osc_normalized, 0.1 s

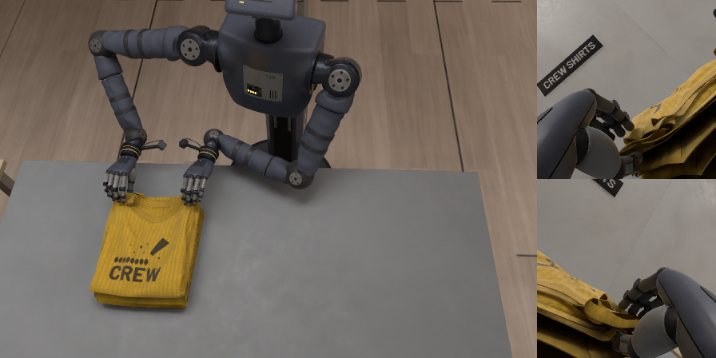R 506 -346 885, 81 21 -54, 55 4 84, 28, tips 15 26 124, 21 68 125, 4 69 125, -13 69 121, -28 70 109. L 453 -143 886, 82 11 -56, -57 6 -82, 28, tips 15 -25 124, 21 -68 126, 4 -68 125, -13 -69 122, -28 -71 109. Base. Camera 962 337 2179, -44 -18 -88, -31 95 -4

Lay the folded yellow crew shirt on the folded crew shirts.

[0.000, 0.000, 0.000, 0.000, 0.000, 0.000, 0.36, 0.000, 0.000, 0.000, 0.000, 0.000, 0.000, 0.000, 0.000, 0.000, 0.000, 0.000, 0.000, 0.000, 0.000, 0.000, 0.000, 0.000, 0.000, 0.000, 0.000, 0.000, 0.37, 0.000, 0.000, 0.000, 0.000, 0.000, 0.000, 0.000, 0.000, 0.000, 0.000, 0.000, 0.000, 0.000, 0.000, 0.000, 0.000, 0.000, 0.000]
